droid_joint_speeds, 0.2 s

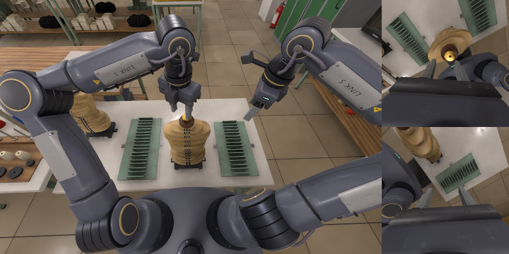R joints 64 34 113 101 138 -100 -14, 359 -208 420, 7 14 -99, 88 -47 0, 66. L joints 7 42 82 90 133 -104 -139, 359 17 416, 0 0 -100, -58 -82 0, 46. Torso joints 535. Base. Camera 44 -4 789, 56 -2 -83, -3 -100 0

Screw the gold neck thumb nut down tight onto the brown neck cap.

[0.00, 0.00, 0.00, 0.01, 0.00, 0.01, 0.00, 0.40, 0.81, -0.40, 0.26, 0.27, 0.21, 0.07, 0.10, 0.58, 0.002, 0.000, 0.000, 0.00]
